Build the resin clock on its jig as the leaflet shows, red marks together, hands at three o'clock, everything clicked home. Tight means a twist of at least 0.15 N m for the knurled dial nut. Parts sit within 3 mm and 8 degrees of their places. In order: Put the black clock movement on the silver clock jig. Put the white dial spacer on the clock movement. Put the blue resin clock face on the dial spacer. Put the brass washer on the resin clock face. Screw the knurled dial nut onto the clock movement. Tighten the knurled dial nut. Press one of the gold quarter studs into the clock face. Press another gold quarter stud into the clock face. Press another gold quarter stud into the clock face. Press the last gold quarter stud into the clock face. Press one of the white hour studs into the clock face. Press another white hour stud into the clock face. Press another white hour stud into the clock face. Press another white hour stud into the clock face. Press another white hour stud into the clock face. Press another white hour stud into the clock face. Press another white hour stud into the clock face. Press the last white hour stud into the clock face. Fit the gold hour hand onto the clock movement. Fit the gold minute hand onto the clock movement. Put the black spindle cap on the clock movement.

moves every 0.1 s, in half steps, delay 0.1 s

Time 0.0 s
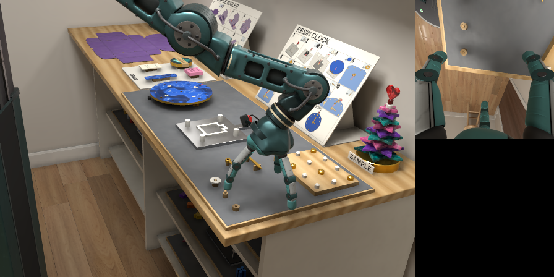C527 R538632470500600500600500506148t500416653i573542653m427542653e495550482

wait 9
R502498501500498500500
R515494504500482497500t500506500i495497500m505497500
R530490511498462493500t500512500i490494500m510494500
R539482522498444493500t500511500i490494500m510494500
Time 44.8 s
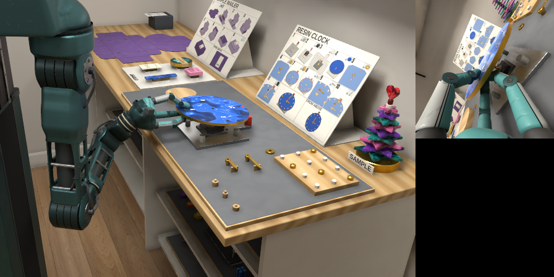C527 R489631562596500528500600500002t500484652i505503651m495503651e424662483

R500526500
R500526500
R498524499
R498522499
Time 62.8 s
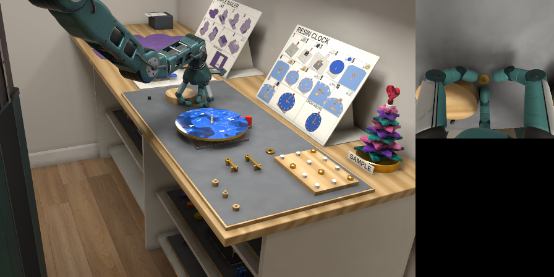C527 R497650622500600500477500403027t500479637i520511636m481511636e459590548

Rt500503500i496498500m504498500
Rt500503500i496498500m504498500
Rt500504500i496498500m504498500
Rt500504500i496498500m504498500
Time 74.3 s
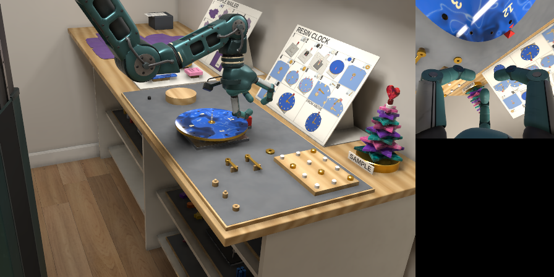C527 R540620551550582529547446570038t500473637i524514636m476514637e463577515

R491510438451446512500
R481512438454446522500
R473514442458446530500
R465516448464446538500
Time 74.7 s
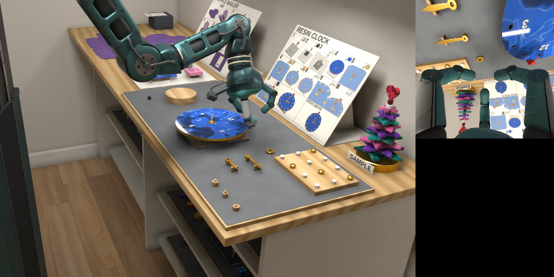C527 R537622537533593516515478597038t500473637i524514636m476514637e464577514

R464518455472446541500
R488518470480440530500
R519520490489432517500
R539520503495428506500
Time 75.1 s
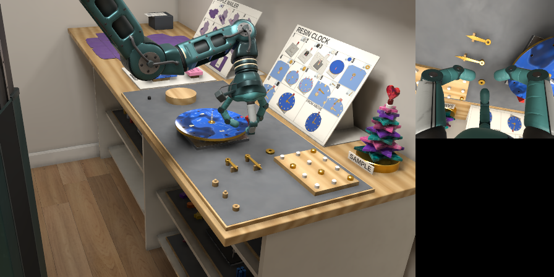C527 R532627527502600501470499595038t500473637i524514636m476514637e467575514

R550520512499426502500
R550520520501424498500
R545520524503424497500
R538522529503426497500
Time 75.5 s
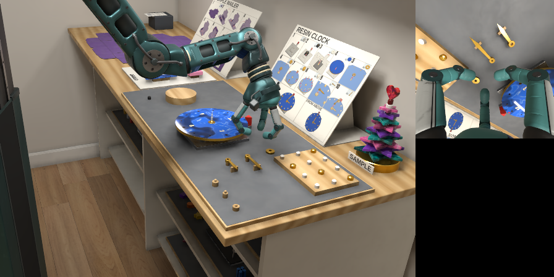C527 R540631529499600500429499570038t500473637i524514636m476514637e469574514

R533522532503426497500
R526524534503424497500
R520522532503430497500
R514514521503456497500
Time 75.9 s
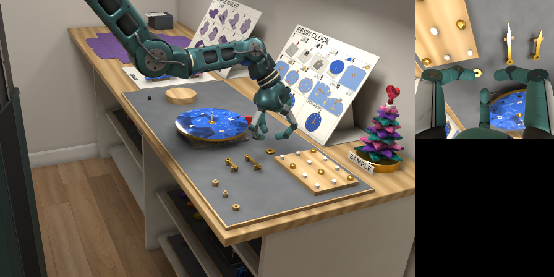C527 R548636535499600499402499522038t500473637i524514636m476514637e471573513

R505504509
hold
hold
hold
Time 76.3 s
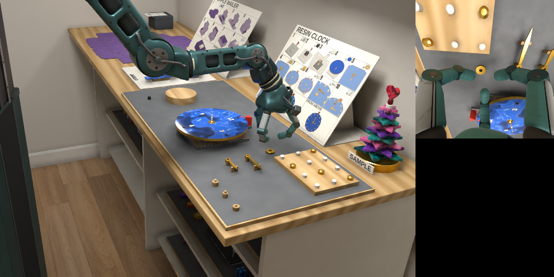C527 R549637538500600500400500503038t500473637i524514636m476514637e471573513

hold
R504512511500480500500
R509524518500462500500
R508526512500470500500
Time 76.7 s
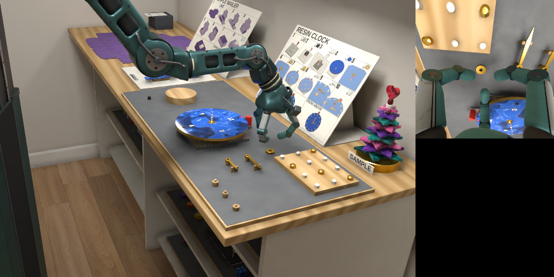C527 R550639539500600500400500493038t500473637i524514636m476514637e472572513

R503522505
R500512500
R498504499
hold
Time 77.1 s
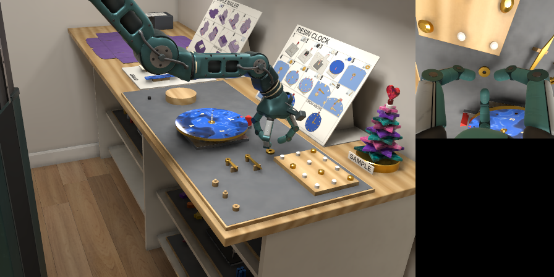C527 R551643540500600500401500484038t500473637i524514636m476514637e473572513

hold
hold
R500516500
R500530500
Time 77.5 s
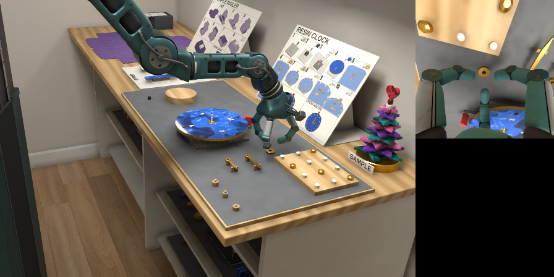C527 R551643540500600500401500484038t500473637i524514636m476514637e474571513

R500534500
R500530500
R500518500
hold
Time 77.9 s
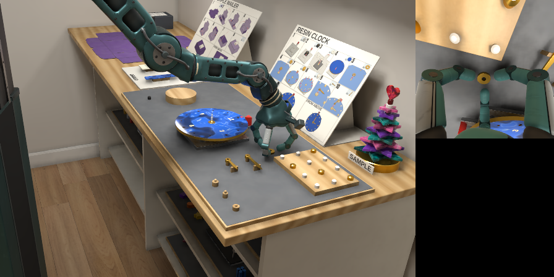C527 R550650540500600500401500484038t500473637i524514636m476514637e476570514

hold
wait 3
Rt500505500i496498500m504498500
Rt500506500m505497500
Ri496498500
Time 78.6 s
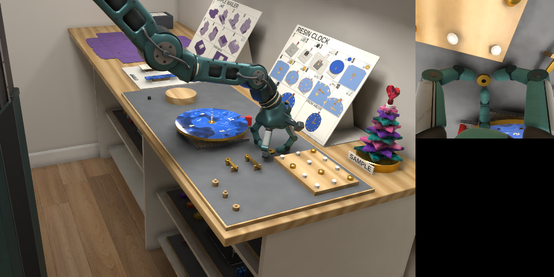C527 R550650540500600500401500484034t500475637i522513636m478513637e476570514

Rt500503500i496498500m505497500
Rt500503500i496498500m505497500
Rt500503500i496498500m505497500
Rt500504500i496498500m505497500
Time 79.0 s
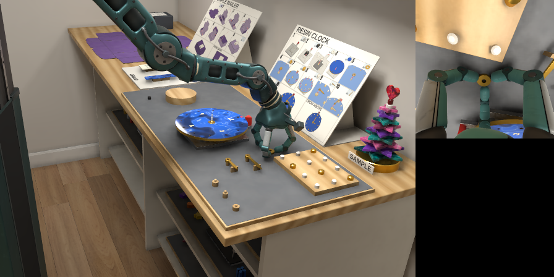C527 R550650540500600500401500484023t500480637i518510636m483510637e476570514

Rt500498499i496498500m500500499
Rt500500499i499499499m502499498
Rt500502497i497498497m505497496
Rt500505498i496498497m506496497
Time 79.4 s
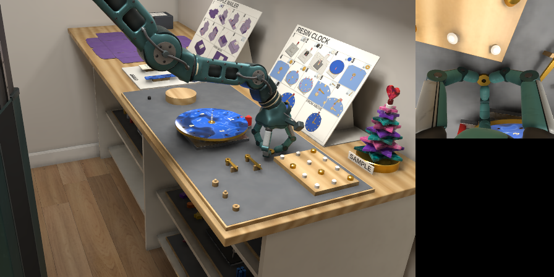C527 R550650540500600500401500484021t500479636i515509636m484509637e476570514

hold
R500492500
R500472500500498500500
R500446500
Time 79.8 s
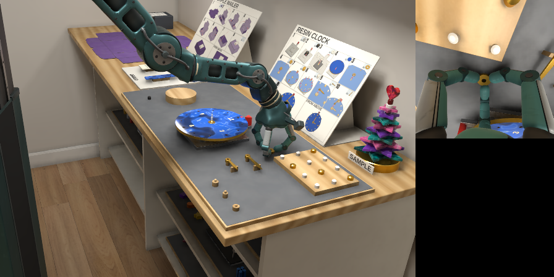C527 R550648540500600500401500483020t500481636i516509636m485509637e474571514

R498418499
R491402498500498500500i495497497m505496496
R478398498t500504497i494496496m506496495
R464410497499498502500t500505497m507495495
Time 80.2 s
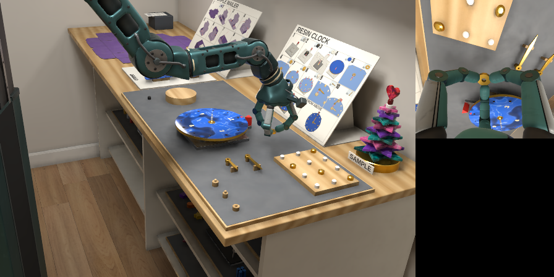C527 R549631540501600500402501483019t500481636i516509636m485508637e471573512

R454434496499498502500m507495495
R453462495m507495495
R463484495i494496495m507495495
R476496498500498503500
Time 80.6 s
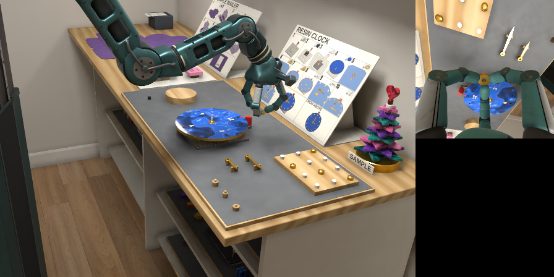C527 R540619539501600500402501482019t500481636i516509636m485508637e464578511

R490500500t500504498i495496496m506496496
Rt500503498i496497497m504497497
Ri496497497m504497497
R500498500i496497497m504497497
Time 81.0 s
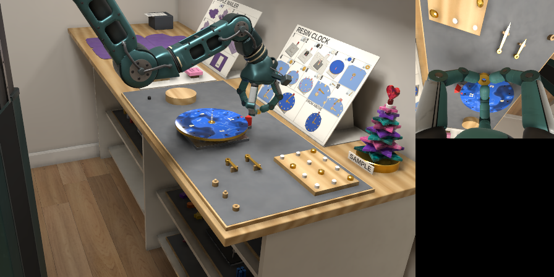C527 R538619539500600500402500481020t500481636i516509636m485508637e462579510

Ri496497497m504497497
B500500503
B500500514
B500500532
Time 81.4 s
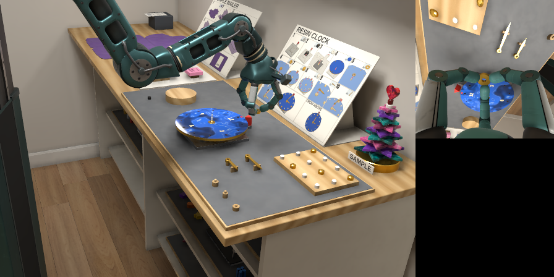C527 R537619541500600500402500479020t500481636i516509636m485508637e462579511

R500500503 B500500549
R499500504 B500500560
B500500565
R499500502 B500500563
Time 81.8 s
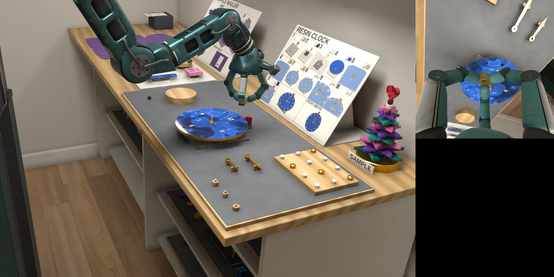C527 R527619562500600500407500464020t500481636i516509636m485509637e458579520

B500500554
B500500541
B500500523
R501500496i496496497m504496497
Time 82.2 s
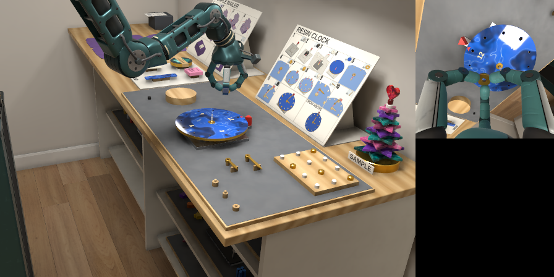C527 R518619577500600500412500452020t500481636i516509636m485509637e455579526

Ri496496497m504496497
Ri496496497m504496497
Ri496496497m504496497
Ri496496497m504496497
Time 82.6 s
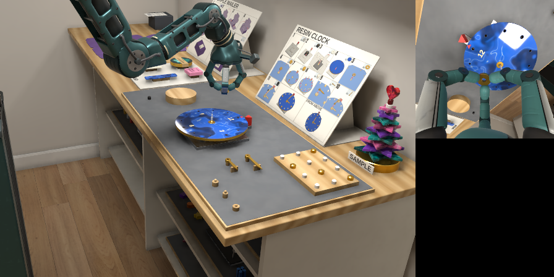C527 R518619576500600500412500452020t500481636i516509636m485509637e455579526

Ri496496497m504496497
Ri496496497m504496497
Ri496496497m504496497
Ri496496497m504496497
Ri496496497m504496497
R500496500i496496497m504496497
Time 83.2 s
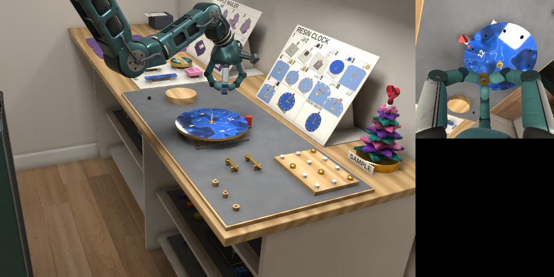C527 R518619576500600500412500452020t500481636i516509636m485509637e455579526

R500488500i496496497m504496497e500490500
R500484500i496496497m504496497e500482500
R500488500i496496497m504496497e500486500
Ri496496497m504496497
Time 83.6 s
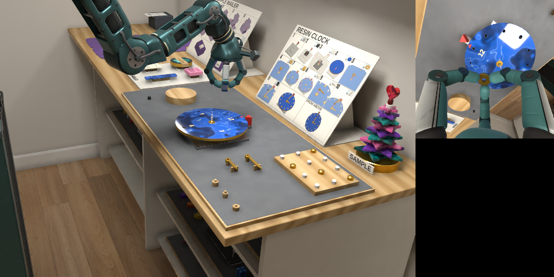C527 R518616576500600500412500452020t500481636i516509636m485509637e455577526

Ri496496497m504496497
Ri496496497m504496497
Ri496496497m504496497
Ri496496497m504496497
R489502488500502500500i496496497m504496497
R473504476500504500500i496496497m504496497
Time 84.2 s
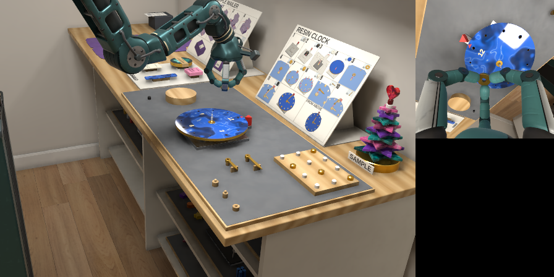C527 R518616576500600500412500452020t500481636i516509636m485509637e455576526

R464522465500506500500i496496497m504496497
R459544462500506500500i496496497m504496497
R469554472500506500500i496496496m504496497
R484550487500506500500i496496496m504496497
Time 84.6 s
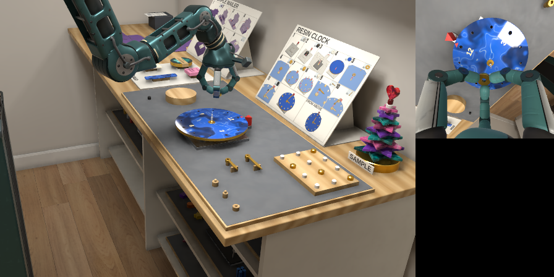C527 R511621570500600500410500456020t500481636i516509636m485509637e447580520

R495538496i496496496m504496497
R500526500i496496497m504496497
R502514501i496496497m504496497
Ri496496497m504496497
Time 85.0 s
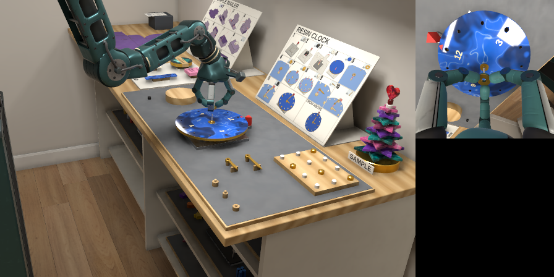C527 R509630568500600500409500458020t500481636i516509636m485509637e444582517

Ri496496497m504496497
Ri496496497m504496497
Ri496496497m504496497
R500500500i496496497m504496497
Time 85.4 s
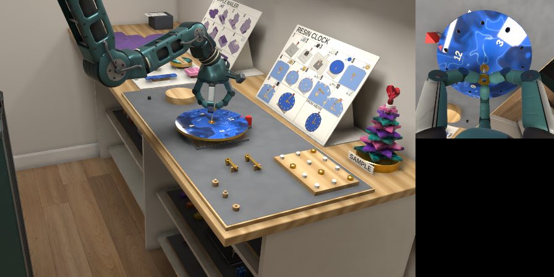C527 R509630568500600500409500458020t500481636i516509636m485509637e444582517

Ri496496497m503496497
Ri496496497m503496497
Ri496496497m503496497
R500508500i496496497m503496497
R500520500i496496497m503496497
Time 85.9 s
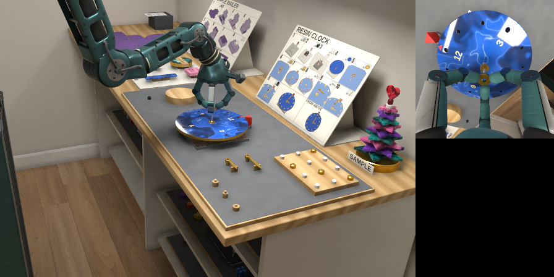C527 R509630568500600500409500458020t500481636i516509636m485509637e444582517

R497528500i496496497m503496497
R497530500i496496497m503496497
R498530499498500499500i497496497m503496498
R498528499i497495497m503496498
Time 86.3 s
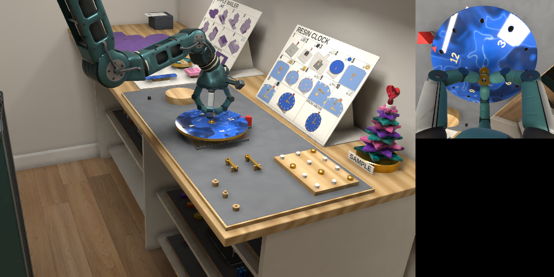C527 R509636568500600500409500458020t500481636i516509636m485509636e444582517

R497520500500514500500i497495497m503496498
R499510502500534500500i496495497m504496497
R499510502499558502500i495495497m504495497
R499508502499576502500t500504499i495494496m505495496
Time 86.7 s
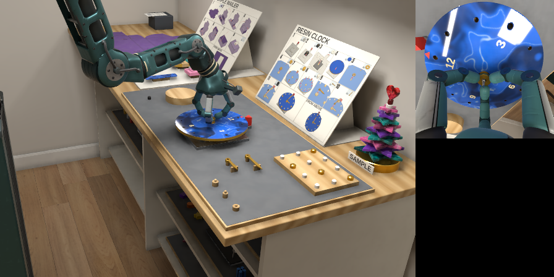C527 R509639568501600500404501474020t500481635i516509635m485509636e444581519

R502508501499576502500i494494496m506494496
R502508501499564502500i494494496m506494496
R500506500499542502500i494494496m505495496
Ri494494496m505495497
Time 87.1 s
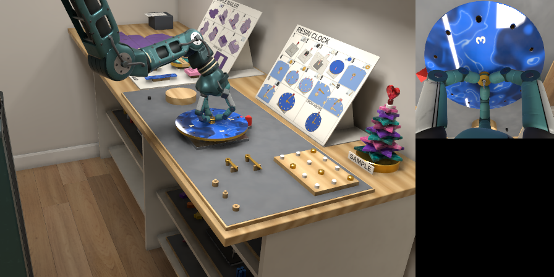C527 R509639569500600500402500519020t500481636i516509635m485508636e447580524

Ri494494496m505495496
Ri494494496m505495496
Ri494494496m505494496
Ri495494496m505494496
R500504497i495494496m505494496
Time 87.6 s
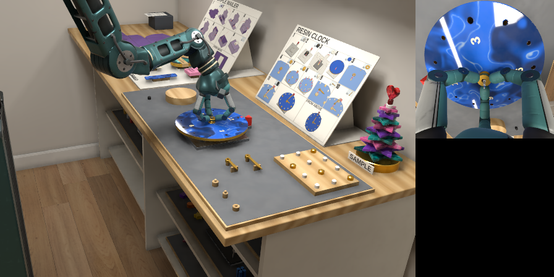C527 R509639569500600500404500526020t500481636i516509635m485509636e447579525

R500504500i495494496m505494496
Ri495494496m505494496
Ri495494496m505494496
R497504500500500500500i495494496m505494496
Ri495494496m505494496
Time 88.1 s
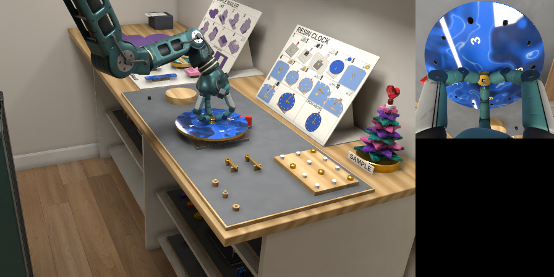C527 R509639569500600500404500526020t500481636i516509635m485509636e448579525

R496504499i495494496m505494496
Ri495494496m505494496
Ri495494496m505494496
R497504497i495494496m505494496
Ri495494496m505494496
R498504496i495494496m505494496
Ri495494496m505494496
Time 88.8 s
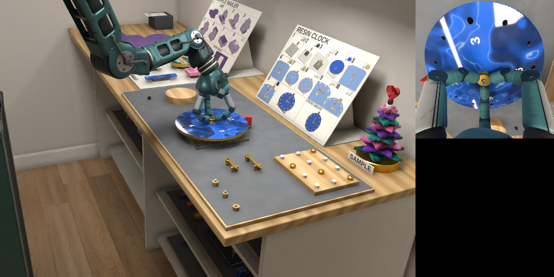C527 R509639569501600500404501526020t500481636i516509635m485509636e447579525

Ri495494496m505494496
R500504497i495494496m505494496
R501504498i495494496m505494496
R502502501i495494497m505495497
Ri495494496m505495496
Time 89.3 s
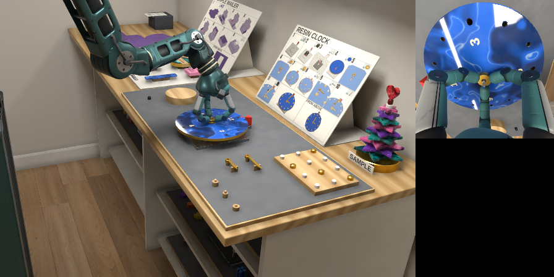C527 R509639568500600500404500526020t500481636i516509635m485509636e447579524

R499502502i495494496m505495496
R499502502500514500500t500503498i497496497m503495497
R499504502500534500500i496495497m504495497
R500504503500558500500t500504498i495495496m504495496
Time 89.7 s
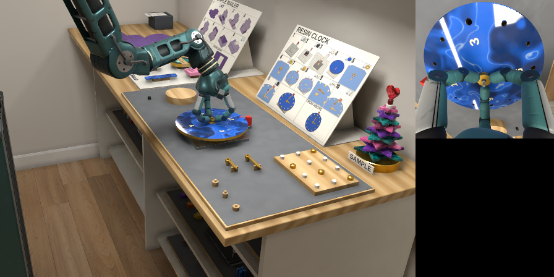C527 R509639568501600500405501530020t500481636i516509636m485509637e447579525

R500504503499576502500i495494496m505494496
R502504501499576502500i495494496m505494496
R502504501500564500500i495494496m505494496
R502504501500540500500i495494496m505494496
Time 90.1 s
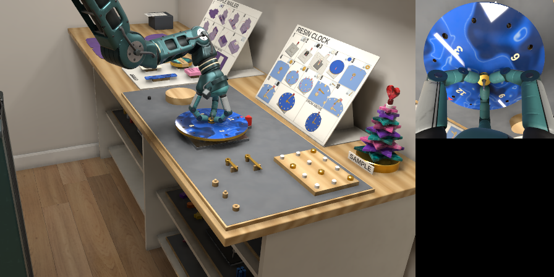C527 R509639569501600500429501571020t500481636i516509636m485508636e453574532

R500502500500516503500i495494496m505494496
R500502500500504503500i495494496m505494496
Ri495494496m505494496
Ri495494495m505494496
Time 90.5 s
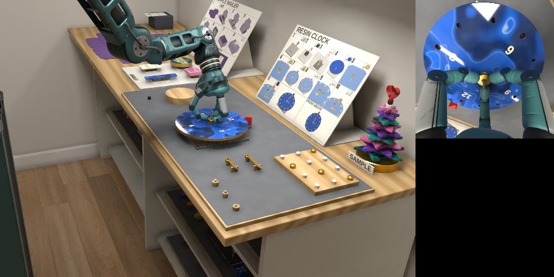C527 R509639569500600500443500582020t500481636i516509636m485508636e456572535

Ri495494495m505494496
R500504500500502500500t500506498i494493494m506493495
R500502500500520500500t500508496i490491491m510491492
R500502500500542500500i490491491m510491492
R503502500502568501500t500507497i491491493m509492493
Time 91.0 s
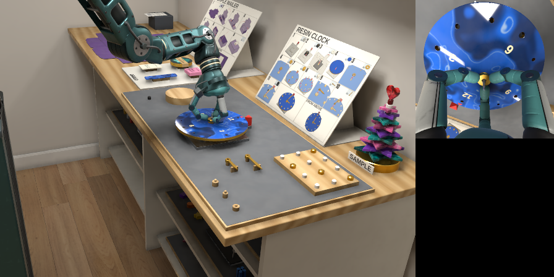C527 R509639569501600500452501588020t500481636i516509636m485509636e458571536

R503502500502588501500t500506498i492492493m507492494
R504502498502596501500i491492492m508492493
R504502498500598503500t500508497i490491492m510491492
R504502498499598502500i490490491m510490492
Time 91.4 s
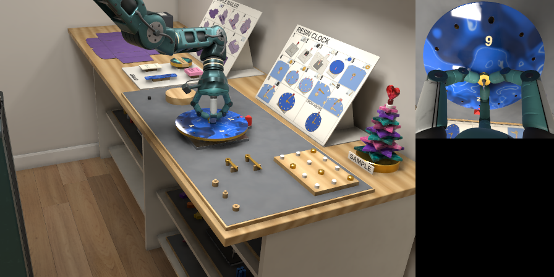C527 R509639569501600500513500599020t500481636i516509636m485508636e468561542

R503502497500598500500i490490491m510490492
R503502497502600501500i490490491m510490492
R504502495502600501500i490490491m510490492
R502502494502598501500i490490491m510490492
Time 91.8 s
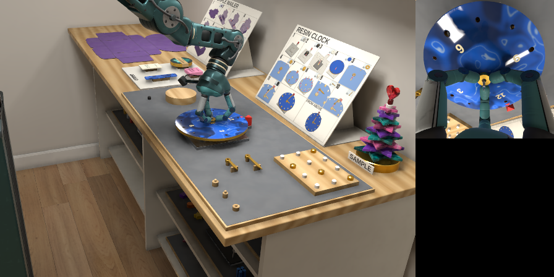C527 R510639568501600499569500572020t500481636i516509636m485508637e475555542

R501502496502598501500i490490490m510490491
R501502496502598501500i490490490m510490491
R501502496501598498500i490490490m510490491
R499502494501598498500i490490490m510490491
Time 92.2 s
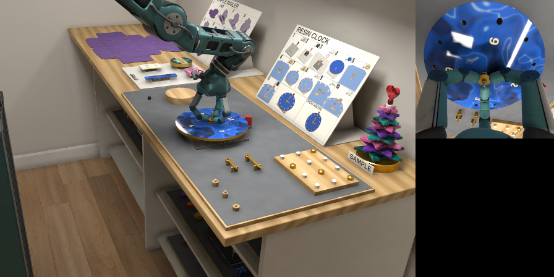C527 R510639568500600499600500508019t500481636i516509636m485508637e476559535

R499502494503598500500i490490491m510490491
R499502494503598500500i490490491m510490491
R498502496501600498500i490490491m510490491
R498502496501600498500i490490490m510490491
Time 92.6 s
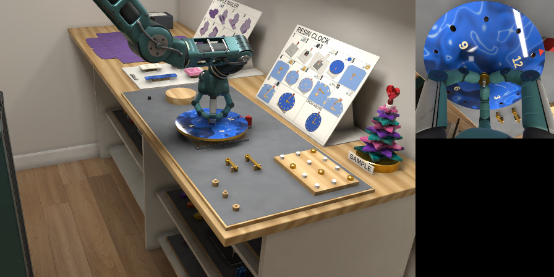C527 R510639568500600500581500441019t500481636i516509636m485508637e468570525

R498502496501598498500i490490490m510490491
R498502496500598500500i490490490m510490491
R497502497498600499500i490490490m510490491
R497502497500598497500i490490490m510490491
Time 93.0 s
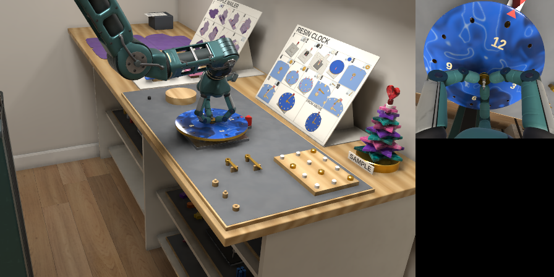C527 R509639568499600500512500401019t500481636i516509636m485508637e453579517

R497502497500596497500i490490490m510490491
R496502499500584497500i490490490m510490491
R496502499500566497500t500507497i490490490m510490491
R498502499500540497500i490490490m510490491
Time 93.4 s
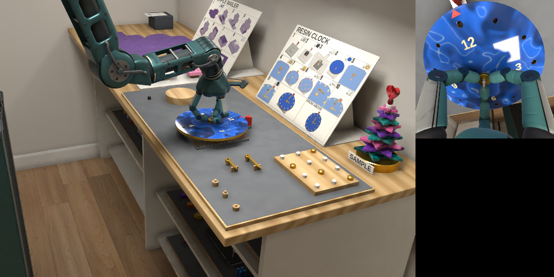C527 R509639568499600500454500411019t500481636i516509636m485508637e447582515

R498502499i490490490m510490491
R498502499498502499500i490490490m510490491
Ri490490490m510490491
Rt500506498i491492492m508492493
Rt500502499i497497497m503497497
